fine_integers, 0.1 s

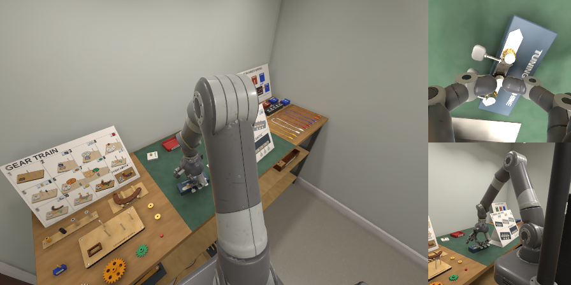R 520 -88 48, 0 0 -100, 96 29 0, 6, tips 0 -16 156, 30 106 170, 0 14 159, -30 107 169. Base. Camera 12 112 766, 65 -40 -65, -53 -85 0
51988,-8801,4826,18757,25184,-63,595,0,-1563,15646,3034,10622,17002,0,1362,15929,-3034,10730,16934,0,0,0

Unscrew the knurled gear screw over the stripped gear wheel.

51916,-8759,4785,12844,28647,-53,0,0,-1214,15493,3034,10421,17101,0,661,15577,-3034,10520,17041,-1,-1,4
